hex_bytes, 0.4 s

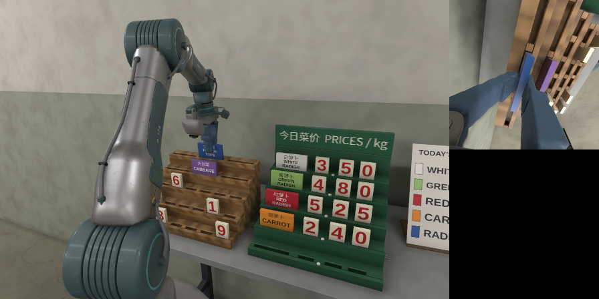R -77 368 1002, 3 100 6, -44 6 -90, 11. Base. Camera 593, -2 35 94, 100 6 0

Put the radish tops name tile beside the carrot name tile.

8F58C255A800800800FFF800800800
